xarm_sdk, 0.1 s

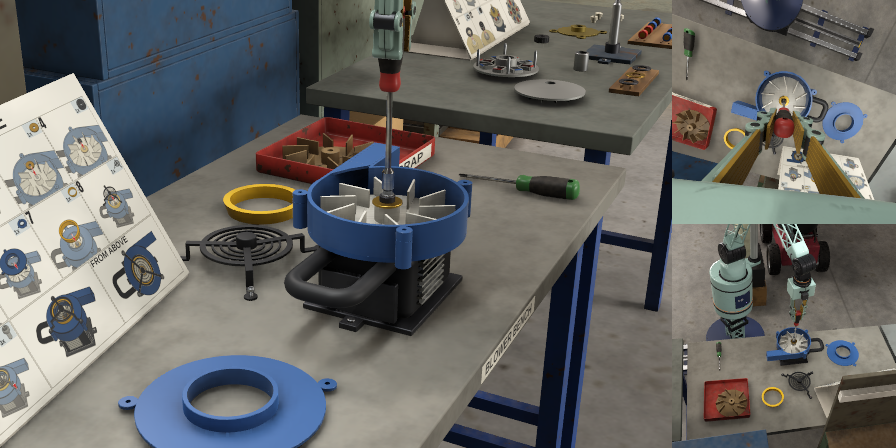R 721 -40 341, 1 -1 -100, 32 95 0, 31. Base. Camera 817 1106 603, -3 -92 -40, -100 3 0
arm.set_servo_cartesian([720.8, -39.6, 341.3, -179.8, 0.8, 161.1])
arm.set_gripper_position(148)
base.move(0.0, 0.0, 0.0)

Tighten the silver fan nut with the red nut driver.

arm.set_servo_cartesian([720.8, -39.6, 337.8, -179.8, 0.8, 158.6])
arm.set_gripper_position(0)
base.move(-0.1, 0.1, 0.0)
